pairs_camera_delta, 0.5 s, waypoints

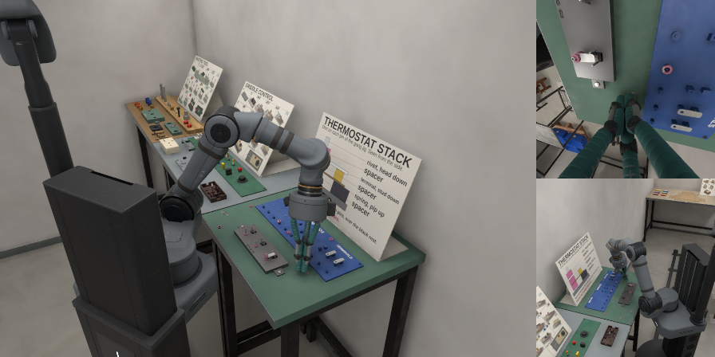R 89 235 1026, -9 98 17, 27 -14 95, 2. Base. Camera 713, -1 -88 -48

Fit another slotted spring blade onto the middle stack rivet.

position x=+32 y=+31 z=-52 rotation rx=+0.1 ry=+0.4 rz=-0.1 grip=-2 | base forward=+0 left=+0 turn_left=+0.0
